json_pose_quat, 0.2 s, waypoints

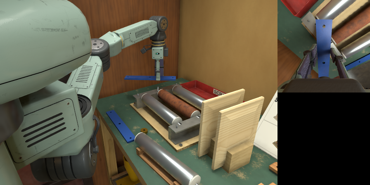R 839 233 133, 0 0 -100, -85 -53 0, 39. Base. Camera 104 -343 477, 65 64 -42, 68 -73 -6
{"arm": {"position": [0.839, 0.233, 0.133], "rotation": [0.000, -0.875, 0.484, 0.001], "gripper": 0.039}, "base": [0.000, 0.000, 0.000]}

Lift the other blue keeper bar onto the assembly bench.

{"arm": {"position": [0.825, 0.243, 0.138], "rotation": [-0.002, -0.753, 0.658, 0.005], "gripper": 0.000}}
